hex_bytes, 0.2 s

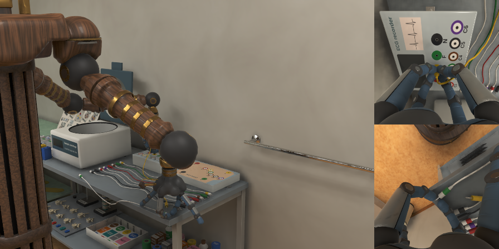R -78 750 1492, 0 100 0, 56 1 83, 12, tips 0 -16 163, 146 0 157, 0 16 163, -145 0 158. L -189 668 2128, 1 100 1, 2 1 -100, 5, tips 0 12 178, 12 0 177, 1 -13 178, -13 0 178. Base. Camera 755, 0 24 97, 100 1 0

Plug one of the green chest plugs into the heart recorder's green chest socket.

800804801800800800EF68008008008008008008008008008008008008037FB806800800800FFF800800800800800800800800800800800800800800800
